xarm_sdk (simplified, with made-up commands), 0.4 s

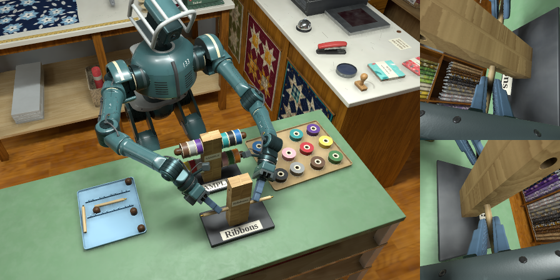R 733 -126 114, 60 48 -63, 76 -10 64, 11. L 756 15 109, 60 -68 -42, -49 9 -86, 11. Base. Camera 1358 -483 1219, -61 32 -73, 47 88 -1
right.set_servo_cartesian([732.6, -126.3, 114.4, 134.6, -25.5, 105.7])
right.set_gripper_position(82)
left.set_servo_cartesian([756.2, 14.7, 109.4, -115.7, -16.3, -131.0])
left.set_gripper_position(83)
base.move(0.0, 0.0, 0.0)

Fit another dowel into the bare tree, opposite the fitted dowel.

right.set_servo_cartesian([733.3, -104.2, 113.8, 133.8, -26.7, 107.4])
right.set_gripper_position(4)
left.set_servo_cartesian([751.3, -9.8, 109.8, -114.8, -17.1, -133.3])
left.set_gripper_position(3)
base.move(0.0, 0.1, 0.0)
